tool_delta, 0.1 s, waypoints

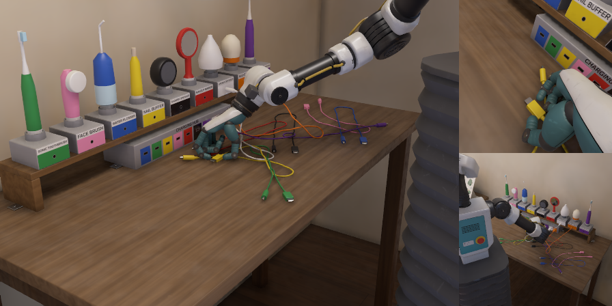R -37 537 1268, -3 95 -31, -100 0 10, 15, tips 18 26 106, 17 69 108, 6 43 74, -10 40 66, -22 39 60. Base. Camera 533, 0 38 93, 100 1 0

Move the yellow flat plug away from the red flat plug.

R499500501500500502501t499500500i500499500m500500500r500500499l500500498 B500500500
